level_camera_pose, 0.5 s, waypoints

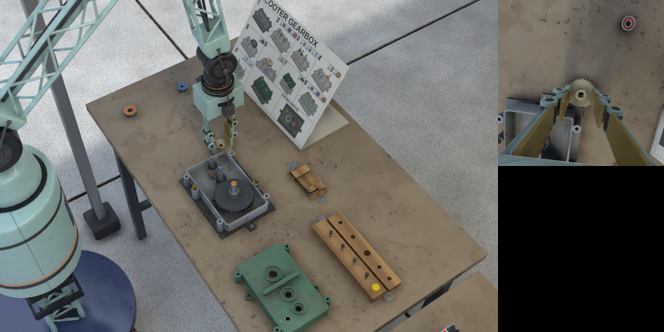R -83 1509 1236, 0 100 0, 84 0 55, 44. Camera 1547, 0 80 60, 100 0 0
R479877559500600500584500555044

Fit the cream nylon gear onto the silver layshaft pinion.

R479877559500600500583500555004
